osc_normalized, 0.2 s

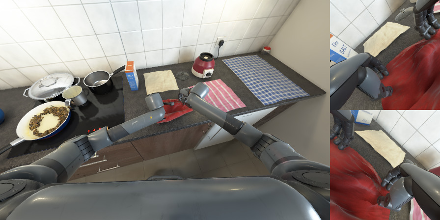R 615 -141 917, 1 1 -100, 94 33 2, 26, tips 17 26 123, 25 69 125, 6 69 124, -14 68 121. L 573 32 917, 2 0 -100, -99 -11 -2, 28, tips 17 -26 123, 26 -70 125, 6 -72 124, -14 -68 121. Base. Head -2 55. Camera 122 -2 1520, 57 -2 -82, -3 -100 0

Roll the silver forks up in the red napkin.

[-0.005, -0.008, 0.000, 0.000, 0.000, 0.000, 0.83, 0.005, 0.108, -0.031, -0.007, -0.049, -0.013, 0.000, -0.017, -0.006, 0.001, -0.028, 0.000, -0.008, 0.000, 0.000, 0.000, 0.000, 0.000, 1.00, 0.013, -0.134, -0.045, -0.007, 0.081, -0.019, 0.000, 0.044, -0.008, 0.001, 0.012, 0.000, 0.000, 0.000, 0.000, 0.000, 0.000]
